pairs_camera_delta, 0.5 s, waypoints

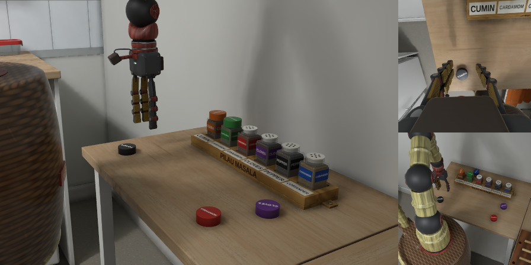R -139 -38 1166, 0 95 31, 51 27 -82, 62. Base. Camera 416, 1 -95 -31

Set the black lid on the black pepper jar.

position x=-57 y=+42 z=-4 rotation rx=+0.0 ry=-0.1 rz=+0.3 | base forward=+0 left=+0 turn_left=+0.0
